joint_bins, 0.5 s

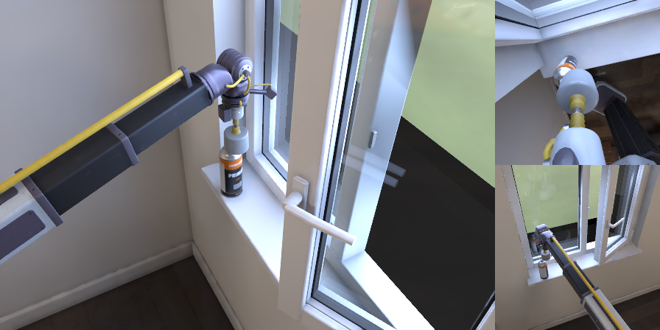R joints 31 100 167 188 0 -100 13, 753 -426 245, 0 0 -100, -70 -71 0, 0. Torso joints 674. Camera -152 -732 1010, 70 21 -68, 29 -96 0

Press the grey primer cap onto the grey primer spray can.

122 127 130 130 127 129 134 0 128
